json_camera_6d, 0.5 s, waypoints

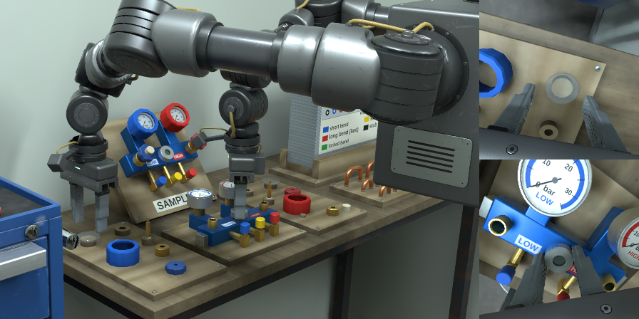R 0 97 1557, -4 96 29, -2 -29 96, 32. L -276 112 1469, -4 96 29, -74 -22 63, 58. Base. Camera 595, 4 -96 -29
{"right": {"position": [0.000, 0.097, 1.557], "rotation": [-0.999, -0.031, -0.028, -0.018, -0.292, 0.956], "gripper": 0.032}, "left": {"position": [-0.276, 0.112, 1.469], "rotation": [-0.668, 0.191, -0.719, -0.743, -0.225, 0.631], "gripper": 0.058}, "base": [0.000, 0.000, 0.000]}

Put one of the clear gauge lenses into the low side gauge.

{"right": {"position": [-0.001, 0.097, 1.557], "rotation": [-0.446, -0.275, 0.852, 0.894, -0.095, 0.437], "gripper": 0.022}, "left": {"position": [-0.276, 0.112, 1.469], "rotation": [-0.668, 0.192, -0.719, -0.743, -0.224, 0.631], "gripper": 0.058}, "base": [0.000, 0.000, 0.000]}
